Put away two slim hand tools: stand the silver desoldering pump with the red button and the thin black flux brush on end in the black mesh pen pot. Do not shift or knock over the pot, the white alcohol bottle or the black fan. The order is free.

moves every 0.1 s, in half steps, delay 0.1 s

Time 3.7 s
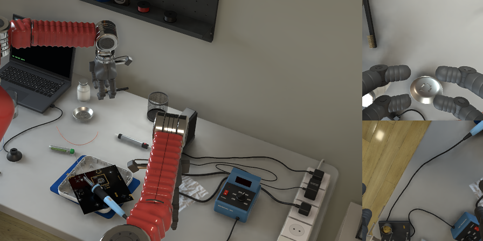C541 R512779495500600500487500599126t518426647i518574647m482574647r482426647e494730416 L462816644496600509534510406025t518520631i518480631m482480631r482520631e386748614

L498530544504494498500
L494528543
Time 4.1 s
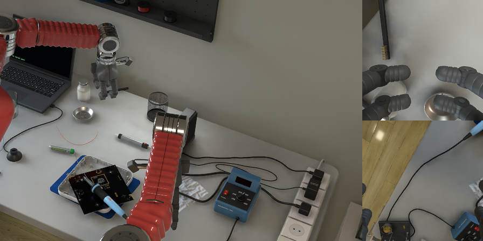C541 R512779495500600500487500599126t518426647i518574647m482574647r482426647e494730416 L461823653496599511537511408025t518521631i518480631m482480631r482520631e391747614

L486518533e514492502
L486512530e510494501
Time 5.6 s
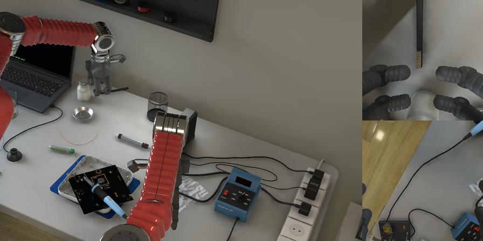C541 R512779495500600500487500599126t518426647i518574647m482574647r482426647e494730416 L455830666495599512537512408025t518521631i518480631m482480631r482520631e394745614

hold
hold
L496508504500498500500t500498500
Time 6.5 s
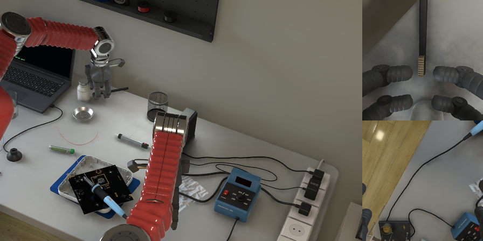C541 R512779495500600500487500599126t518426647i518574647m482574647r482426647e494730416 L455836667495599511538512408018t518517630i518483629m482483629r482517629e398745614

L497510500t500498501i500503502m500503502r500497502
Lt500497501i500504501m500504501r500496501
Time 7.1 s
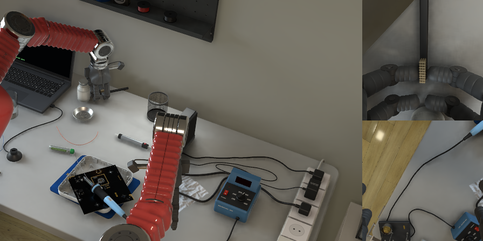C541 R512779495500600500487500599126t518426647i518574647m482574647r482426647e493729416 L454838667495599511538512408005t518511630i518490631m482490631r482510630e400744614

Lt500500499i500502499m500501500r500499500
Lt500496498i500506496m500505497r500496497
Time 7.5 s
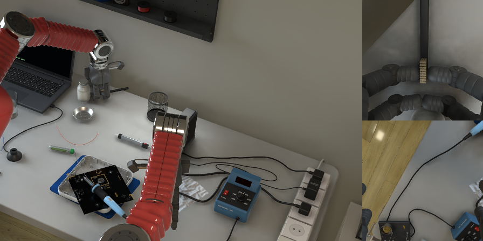C541 R512779495500600500487500599126t518426647i518574647m482574647r482426647e493729416 L454838667495599511538512408004t518511630i518491630m482493631r482507630e400744614

hold
Lt500492496i500512494r500490495
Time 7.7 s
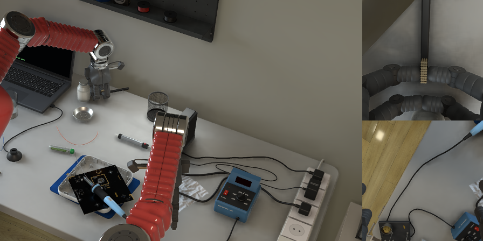C541 R512779495500600500487500599126t518426647i518574647m482574647r482426647e493729416 L454838667495599511538512408003t518510630i518492630m482495629r482506629e400744614

hold
L499494499i500512493
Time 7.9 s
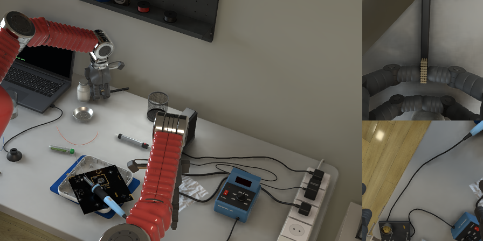C541 R512779495500600500487500599126t518426647i518574647m482574647r482426647e493729416 L454838667495599511538512408002t518510630i518492630m482495629r482506629e400744614

L504476496
L511454488
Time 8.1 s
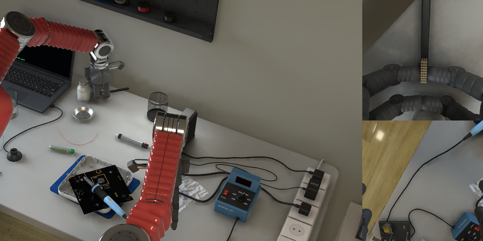C541 R512779495500600500487500599126t518426647i518574647m482574647r482426647e493729416 L454838667495599511538512408002t518510630i518492630m482494629r482505629e400744614

L524438473502504491500
L536434463506510484500
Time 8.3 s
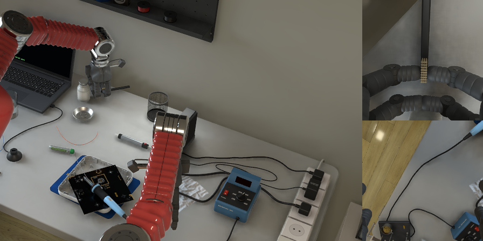C541 R512779496500600500487500599126t518426647i518574647m482574647r482426647e493729416 L456834666495599511538512408002t518510630i518492630m482494629r482505629e398743614

L536440460510516477500e426550498
L535446461513518474500e424572491
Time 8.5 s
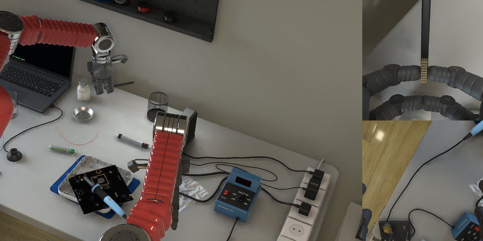C541 R512779495500600500487500599126t518426647i518574647m482574647r482426647e493729416 L459827663501599514536512407002t518510630i518492630m482494629r482505629e391745614

L529446467514518472500e433574488
L528442472514518472500
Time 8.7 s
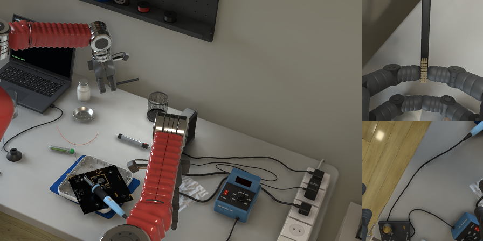C541 R512780495500600500487500599126t518426647i518574647m482574647r482426647e494730416 L463822659512598518531514406002t518510630i518492630m482494629r482505629e383753613

L517446481514518475500
L514452488512514478500
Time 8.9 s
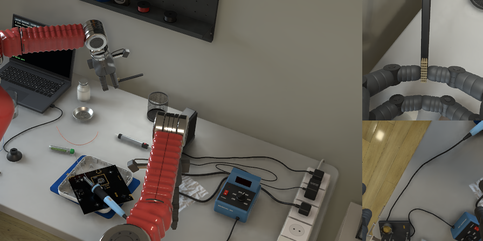C541 R512779495500600500487500599126t518426647i518574647m482574647r482426647e494730416 L467815656523595522526516405002t518510630i518492630m482494629r482505629e377759612

L505470494506508487500
hold
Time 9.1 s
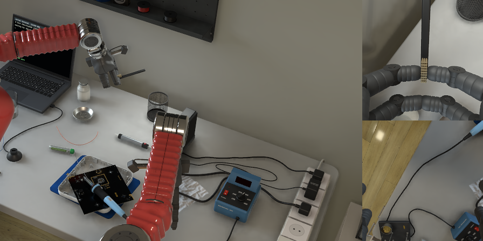C541 R512779496500600500487500599126t518426647i518574647m482574647r482426647e494730416 L469811655532592525522518404002t518510630i518492630m482494629r482505629e374763610

hold
hold
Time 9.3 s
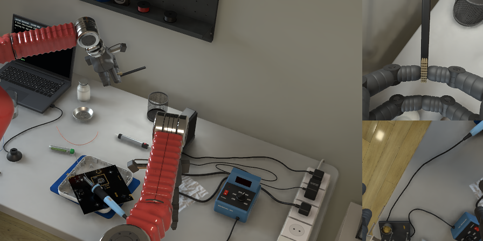C541 R512779495500600500487500599126t518426647i518574647m482574647r482426647e494730416 L469809654534590525521519404002t518510630i518492630m482494629r482505629e373765610

hold
L499496499509522505500
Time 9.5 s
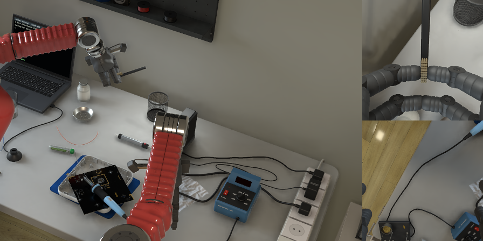C541 R512779495500600500487500599126t518426647i518574647m482574647r482426647e494730416 L469809654534591525521519404002t518510630i518492630m482494629r482505629e373764610

L499498499518548513500
L500498500526568518500
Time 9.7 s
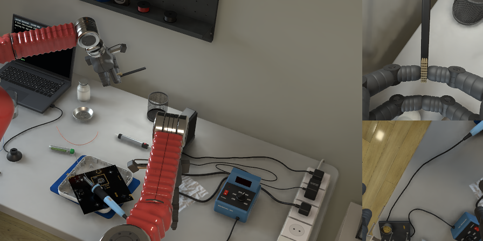C541 R512779495500600500487500599126t518426647i518574647m482574647r482426647e494730416 L469809654534591525515521403002t518510630i518492630m482494629r482505629e373764610

L500496500531582522500
L499496499534590525500
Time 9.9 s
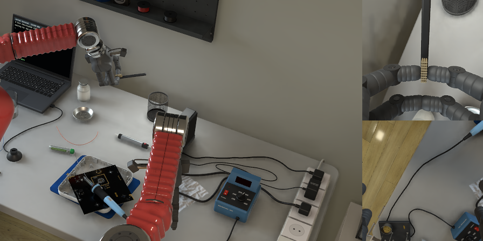C541 R512779495500600500487500599126t518426647i518574647m482574647r482426647e494730416 L469809654534590525491530405002t518510630i518492630m482494629r482505629e373764610

L497498500534590525500e496486502
L499498501534592525500
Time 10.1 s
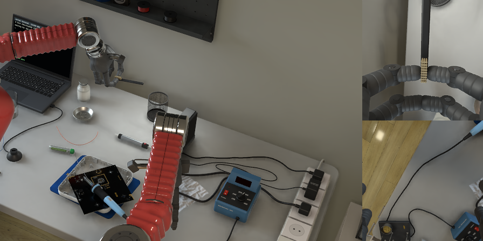C541 R512779495500600500487500599126t518426647i518574647m482574647r482426647e494730416 L469809654534591525458539418002t518510630i518492630m482494629r482505629e373763610

L499496499535592526500t500492494i500512493r500490494
L500496500535592526500
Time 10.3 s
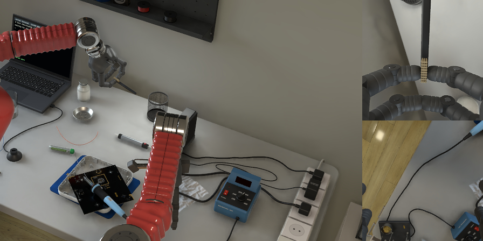C541 R512779495500600500487500599126t518426647i518574647m482574647r482426647e494730416 L469809654534591525431542441002t518510630i518492630m482494629r482505629e372762610

L499498499534592525500
L499498499534592525500
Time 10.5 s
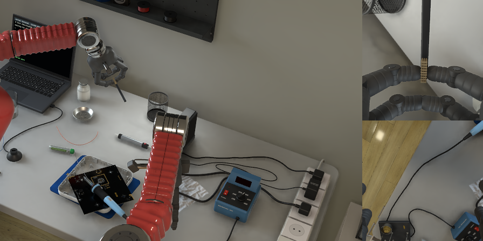C541 R512779495500600500487500599126t518426647i518574647m482574647r482426647e494730416 L469809654534590526416541465002t518510630i518492630m482494629r482505629e372761611

L497498500534592525500
L499496501534588525500e499488501
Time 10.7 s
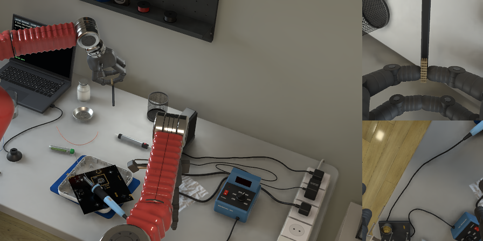C541 R512779495500600500487500599126t518426647i518574647m482574647r482426647e494730416 L469809654534591525406533508002t518510630i518492630m482494629r482505629e372761611

L500492500532580521500
L504472496529556504500
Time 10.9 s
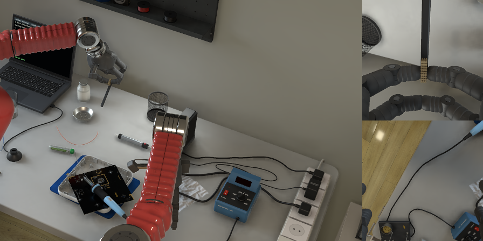C541 R512779495500600500487500599126t518426647i518574647m482574647r482426647e494730416 L469809654534591525412522541002t518510630i518492630m482494629r482505629e372760611

L507448493522530485500
L510432492519520476500
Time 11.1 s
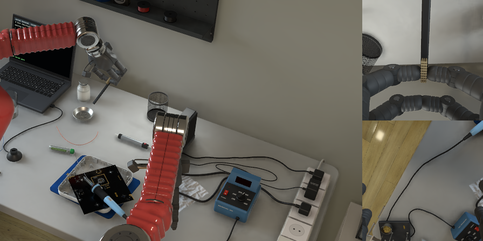C541 R512779495500600500487500599126t518426647i518574647m482574647r482426647e494730416 L470807654537589527423513562002t518510630i518492630m482494629r482505629e371761610

L511428494520518472500
L518432495521516471500
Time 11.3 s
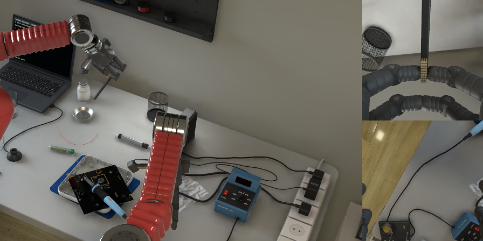C541 R512779495500600500487500599126t518426647i518574647m482574647r482426647e494730416 L471800653547583529429515569002t518510630i518492630m482494629r482505629e367764609

L527438494523516472500e482518490
L542446492523516472500e493506496
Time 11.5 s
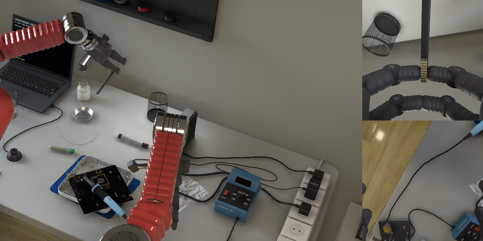C541 R512779495500600500487500599126t518426647i518574647m482574647r482426647e494730416 L473793653557576532435517574002t518510630i518492630m482494629r482505629e365768607

L552460490523514472500
L562472488524514473500
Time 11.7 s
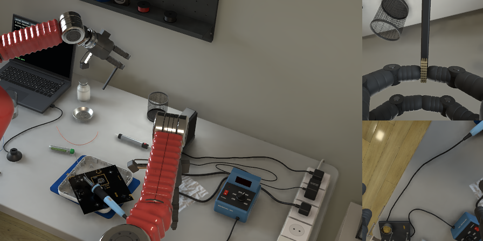C541 R512779495500600500487500599126t518426647i518574647m482574647r482426647e494730416 L478787652566567535441516579002t518510630i518492630m482494629r482505629e364768606

L565480488525514472500
L567488488525512472500
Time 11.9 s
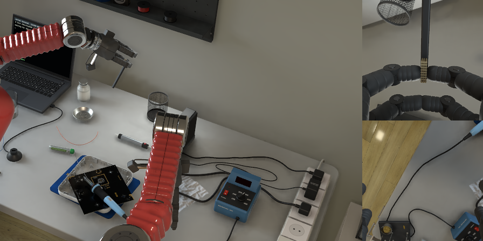C541 R512779496500600500487500599126t518426647i518574647m482574647r482426647e494730416 L485784651574557537447515584002t518510630i518492630m482494629r482505629e365769607

L569496489525510472500
L566502489524510473500
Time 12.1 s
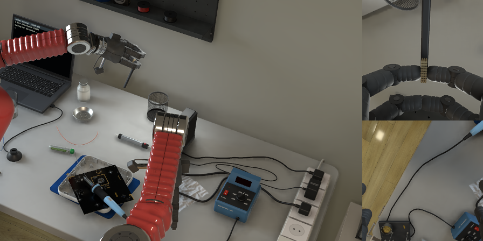C541 R512779495500600500487500599126t518426647i518574647m482574647r482426647e494730416 L492783650581545538452512587002t518510630i518492630m482494629r482505629e366769607

L565506488526510475500
L562508488524508476500
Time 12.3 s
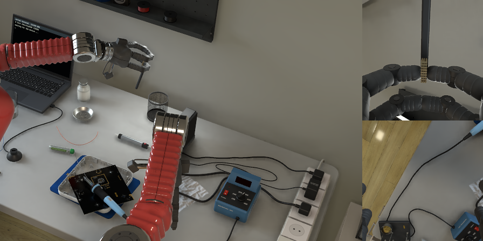C541 R512779495500600500487500599126t518426647i518574647m482574647r482426647e494730416 L500783649586534539456508590002t518510630i518492630m482494629r482505629e369770608

L559508488519506479500
L552508490512504487500
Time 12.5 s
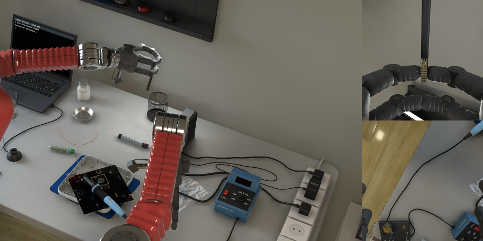C541 R512779495500600500487500599126t518426647i518574647m482574647r482426647e494730416 L507783648589523538460503592002t518510630i518492630m482494629r482505629e374774608

L545506492508502491500
L527502494
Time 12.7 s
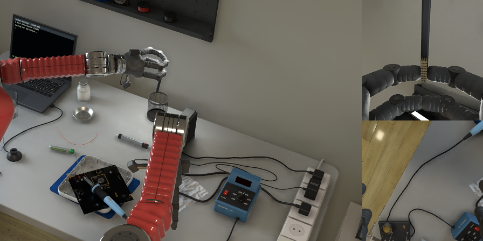C541 R512779496500600500487500599126t518426647i518574647m482574647r482426647e494730416 L513784647591516538461501592002t518510630i518492630m482494629r482505629e379779607

hold
hold
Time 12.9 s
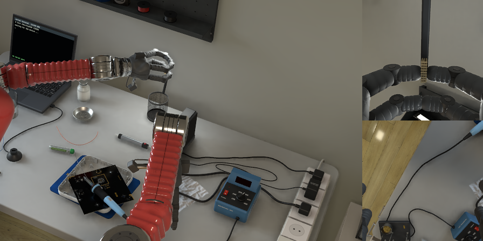C541 R512779495500600500487500599126t518426647i518574647m482574647r482426647e494730416 L516785646592514538462500592002t518510630i518492630m482494629r482505629e382782606

hold
L497522503497500503500
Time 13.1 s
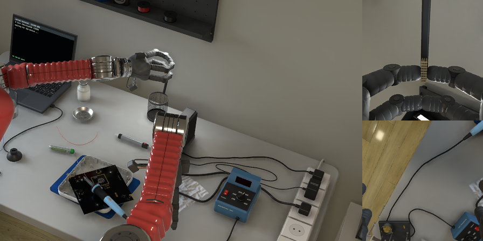C541 R512779495500600500487500599126t518426647i518574647m482574647r482426647e494730416 L516785646592514538462500592002t518510630i518492630m482494629r482505629e382782606

L497548503496500507500
L497566503495500506500t500491494i500511494
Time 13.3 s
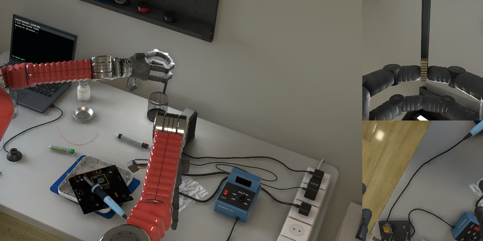C541 R512779495500600500487500599126t518426647i518574647m482574647r482426647e494730416 L516785646592514538462500592002t518510630i518492630m482494629r482505629e382782606

L499568501496500504500
L499566501
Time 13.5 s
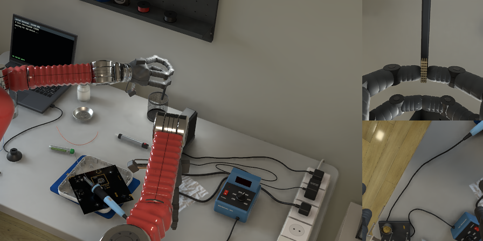C541 R512779496500600500487500599126t518426647i518574647m482574647r482426647e494730416 L516792646591517537462501592002t518510630i518492630m482494629r482505629e382783605

L500554500
L499542499
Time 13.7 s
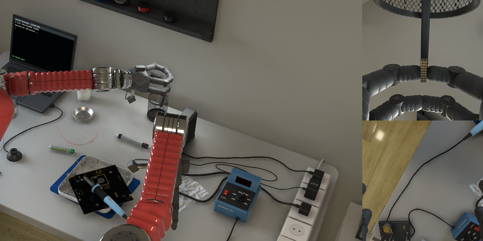C541 R512779496500600500487500599126t518426647i518574647m482574647r482426647e494730416 L516801647591519537462502592002t518510630i518492631m482494629r482505629e383787604

L499526499t500493496i500509496m500508496r500493496
L497512500t500498499i500503499m500503499r500497499
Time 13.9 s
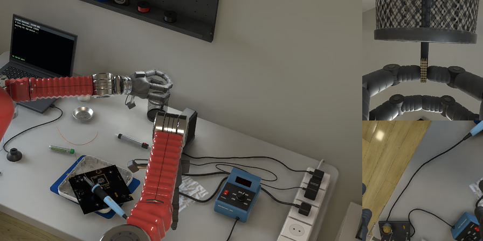C541 R512779496500600500487500599126t518426647i518574647m482574647r482426647e494730416 L516806646591519537462501592002t518510630i518492631m482494629r482505629e384790602

L497502500t500501500i500500499m500499500r500500501
Li500499499r500500499
